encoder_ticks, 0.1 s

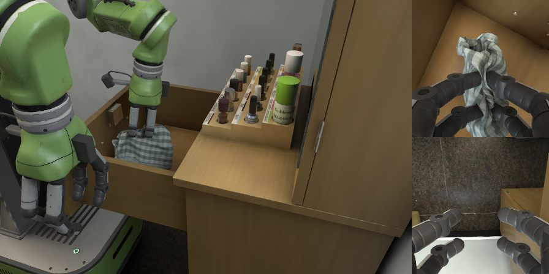R joints 24 -12 59 67 117 151 3, 453 -362 211, 0 0 -100, 0 100 0, 37, tips 19 -27 147, 18 27 147, -18 26 147, -18 -27 146. L joints -34 -12 62 46 56 -129 17, 391 -59 136, -18 -8 -98, -43 90 0, 1, tips 19 12 147, 18 -5 145, -18 -2 141, -18 14 147. Torso joints 625. Base. Camera 725 -613 564, -24 78 -57, 95 30 1
2319,1912,2718,2810,3382,3767,2087,37,19,-27,147,18,27,147,-18,26,147,-18,-27,146,1667,1915,2754,2577,2688,582,2238,1,19,12,147,18,-5,145,-18,-2,141,-18,14,147,625,0,0,2048

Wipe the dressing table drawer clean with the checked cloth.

2319,1912,2717,2811,3383,3766,2088,37,19,-27,147,18,27,147,-18,26,146,-18,-27,146,1660,1920,2746,2602,2677,597,2183,0,19,-6,139,18,13,135,-18,8,136,-18,-9,135,625,0,0,2048
